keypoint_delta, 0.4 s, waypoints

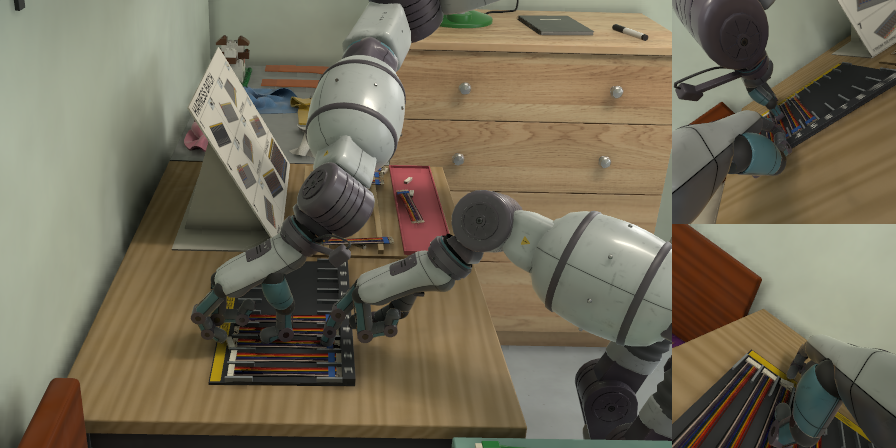R -117 689 1060, -8 100 -2, -99 -8 -11, 28, tips 24 25 132, 25 92 135, 8 54 92. L 82 683 1040, -7 100 1, 100 7 2, 0, tips 44 -96 117, 40 -135 150, 7 -50 81. Base. Camera 697, 1 42 91, 100 -3 0

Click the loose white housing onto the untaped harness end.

R499508496503501501494500500t500499501i500499500m500500500 L493517500521498496520501496t501500500i498514504m500500500 B500499500
